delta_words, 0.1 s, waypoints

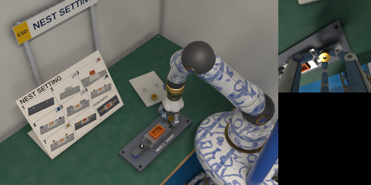R 139 1155 866, -1 100 0, 98 1 -22, 29, tips 0 -22 146, 20 11 147, -19 11 147. Base. Camera 1214, 0 75 66, 100 0 0

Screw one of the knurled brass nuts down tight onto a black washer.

R near 1 tipaway 0 open 6t500497500i502502500m497501500 B499500500
